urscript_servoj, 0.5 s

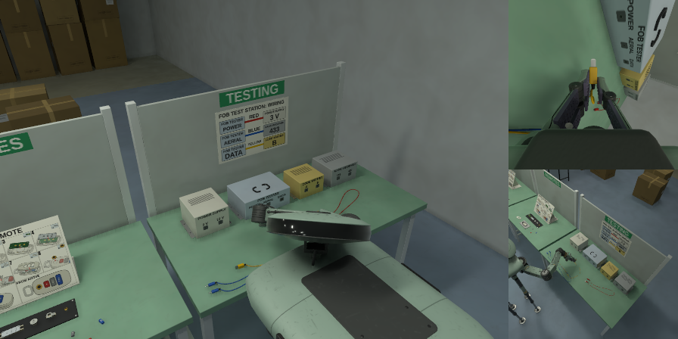R joints 76 109 -91 115 58 -80 -5, 770 -267 901, 51 -54 -67, 55 -40 74, 12. Torso joints 577. Base. Camera -378 489 1966, 75 -44 -50, -52 -86 -2
servoj([1.3339, 1.8958, -1.5890, 2.0100, 1.0102, -1.3945, -0.0842])
rq_move(230)
set_torso([0.577])
set_base([0.000, 0.000, 0.0000])

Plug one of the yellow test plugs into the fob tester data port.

servoj([1.1363, 1.8116, -1.9125, 1.7903, 0.4451, -1.6096, 0.3362])
rq_move(255)
set_torso([0.578])
